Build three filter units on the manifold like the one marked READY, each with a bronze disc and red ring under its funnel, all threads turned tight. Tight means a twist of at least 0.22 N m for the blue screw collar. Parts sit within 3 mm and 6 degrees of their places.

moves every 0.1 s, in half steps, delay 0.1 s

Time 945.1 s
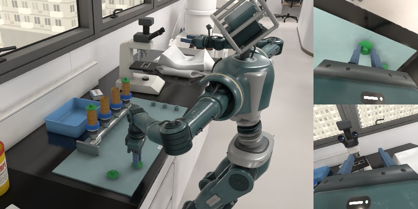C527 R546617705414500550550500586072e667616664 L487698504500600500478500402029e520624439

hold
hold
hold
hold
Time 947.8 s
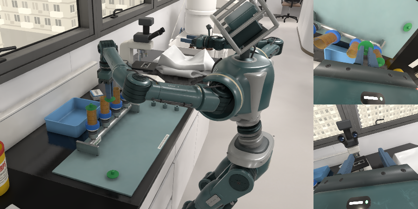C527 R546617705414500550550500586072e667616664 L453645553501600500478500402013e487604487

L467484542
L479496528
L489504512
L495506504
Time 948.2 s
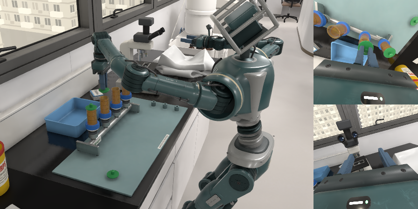C527 R546617705414500550550500586072e667616664 L447640562501600500478500402013e486602500

hold
hold
hold
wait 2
L500506500e502496496
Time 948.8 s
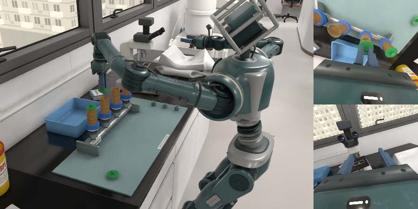C527 R546617705414500550550500586072e667616664 L446641563500600500478500402013e486602501

L502514501
L503526499
L501536498
L498534499
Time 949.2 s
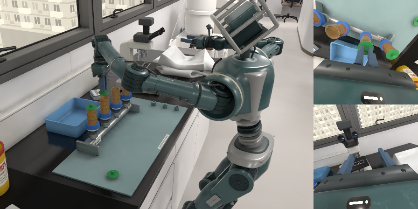C527 R546617705414500550550500586072e667616664 L446645563500600500478500402013e486603500

L500526500
L502520501
L500514500
L500508500
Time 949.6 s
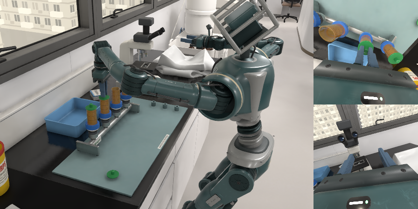C527 R546617705414500550550500586072e667616664 L446650563500600500478500402013e485605499

hold
hold
L498504499500500500512
L498502499
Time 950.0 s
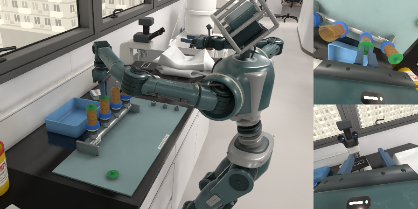C527 R546617705414500550550500586072e667616664 L446651563500600500478500402017e485606499

L500498500
L502490501
L502478501
L501468498500502500505
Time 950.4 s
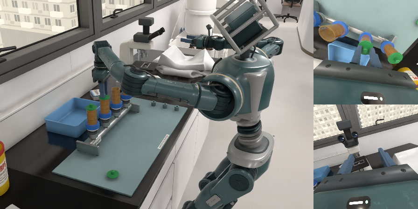C527 R546617705414500550550500586072e667616664 L446649563500600500478500402024e485605499

L503460486
L507458470
L513474444
L518500421
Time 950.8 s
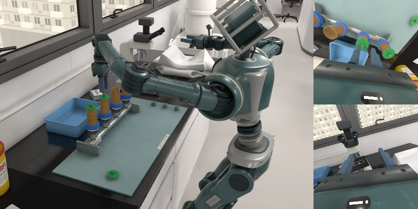C527 R546617705414500550550500586072e667616664 L447641558500600500478500403029e486602497

L521524410
L522538408
L522548408
L522552408e535528414
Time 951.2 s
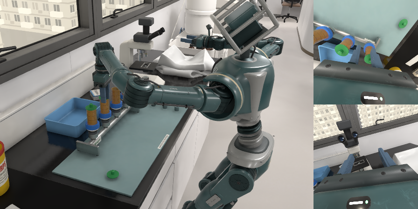C527 R546617705414500550550500586072e667616664 L452648537500600500478500403029e491608474

L521554410e543524416
L522556413e543532425
L520558416e548534428
L521560414
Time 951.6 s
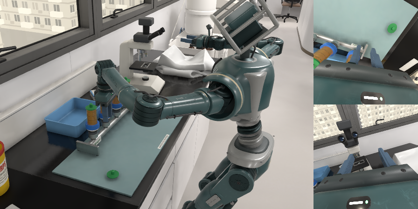C527 R546617705414500550550500586072e667616664 L456659520500600500477500403029e498613461

L520560416
L519562418500498500500
L518564421
L518564426
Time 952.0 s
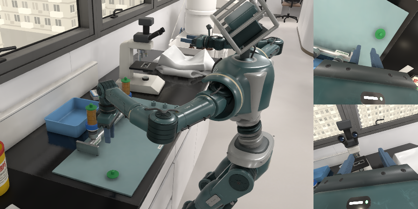C527 R546617705414500550550500586072e667616664 L461672502500600500478500402029e509619447

L515560436
L513554448
L508540466
L504530479
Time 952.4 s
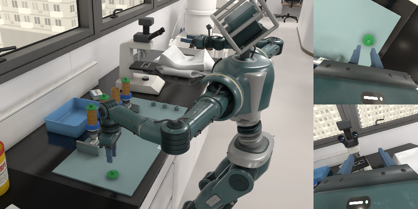C527 R546617705414500550550500586072e667616664 L464684489500600500478500402029e519623440

L501518489
L500510496
hold
hold
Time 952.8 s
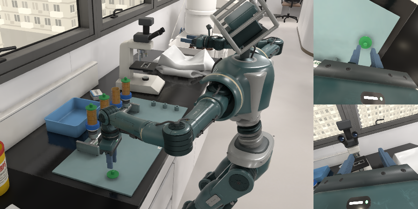C527 R546617705414500550550500586072e667616664 L464688487500600500478500402029e521624439

hold
L501508503
L501520503
L502536501
L502546501
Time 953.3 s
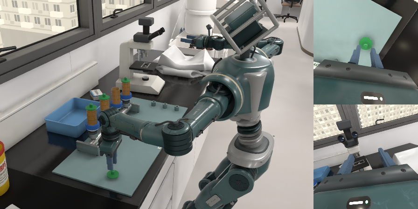C527 R546617705414500550550500586072e667616664 L464691488500600500478500402029e521624439

L500538500
L500524500
hold
L500504500
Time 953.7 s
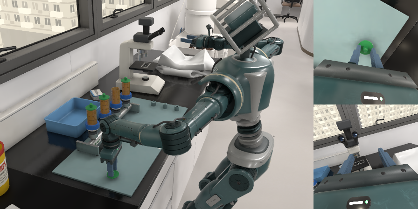C527 R546617705414500550550500586072e667616664 L464698488500600500478500402029e519624440

hold
L500500500500500500470
hold
hold
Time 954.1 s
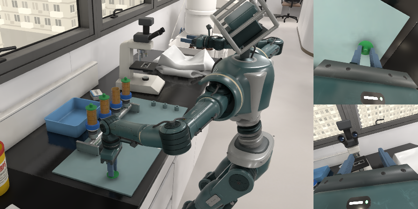C527 R546617705414500550550500586072e667616664 L464698488500600500478500402020e519624440

hold
hold
hold
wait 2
L500496500
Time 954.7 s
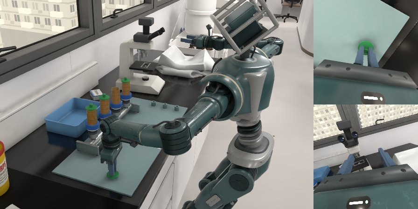C527 R546617705414500550550500586072e667616664 L464698488500600500478500402012e519624440

L499492502
L502478505
L504464513
L508450533
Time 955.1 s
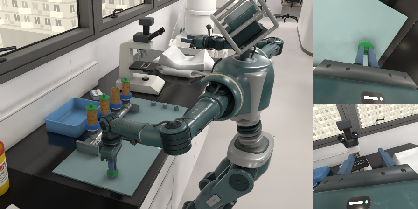C527 R546617705414500550550500586072e667616664 L464695488500600500478500402012e520624440

L509440552
L512434569
L511434580
L509436588
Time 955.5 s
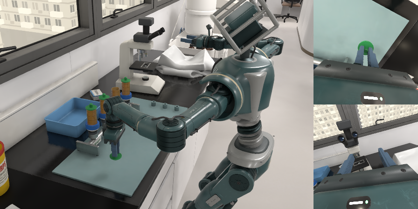C527 R546617705414500550550500586072e667616664 L467682500500600500478500402012e516623442

Re498500499 L505440590e443472550
L502442593
L499444594
L498448596501500498500
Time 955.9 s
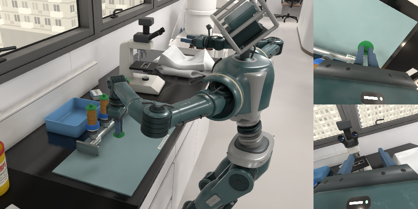C527 R546617705414500550550500586072e667616664 L468669520500600500478500402012e505617452

L496448597
L493450597
L490450598
L486452598
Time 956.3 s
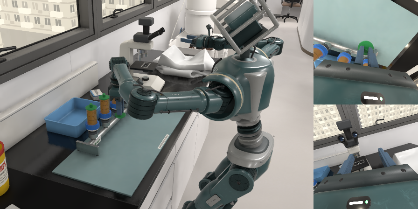C527 R546617705414500550550500586072e667616664 L467658541500600500478500402012e493611468

L483454599e471464595
L481456598e479464599
L480456600
L477460598
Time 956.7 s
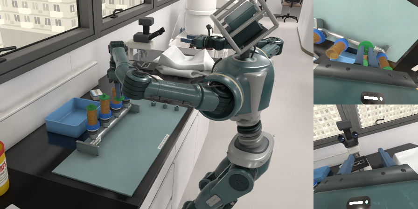C527 R546617705414500550550500586072e667616664 L463648562500600500479500402012e487604489

L474466595
L475474588
L477482576
L481492555
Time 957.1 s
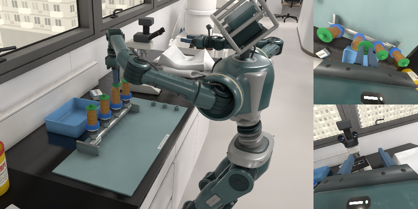C527 R546617705414500550550500586072e667616664 L458640584500600500479500402012e487600516

L484500535
L491506518
L496506507
hold
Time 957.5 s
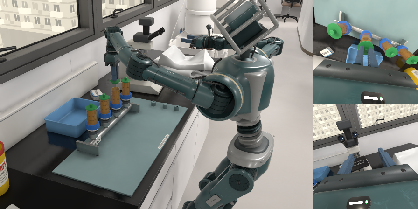C527 R546617705414500550550500586072e667616664 L456641589500600500478500402012e488600523

hold
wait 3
L502506496
L503514495
L502528496
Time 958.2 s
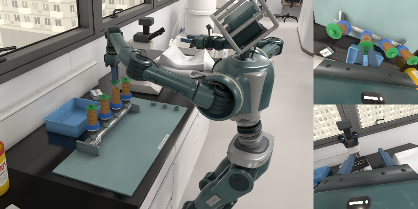C527 R546617705414500550550500586072e667616664 L456642589500600500478500402012e488600522

L500536500
L500534500
L500528500
L500520500
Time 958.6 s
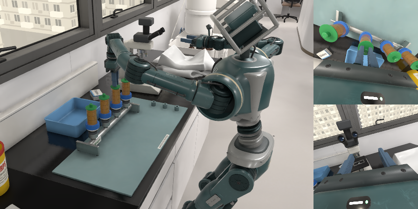C527 R546617705414500550550500586072e667616664 L456648588500600500478500402012e487603520

L500514500
L500508500
hold
L500506500
hold
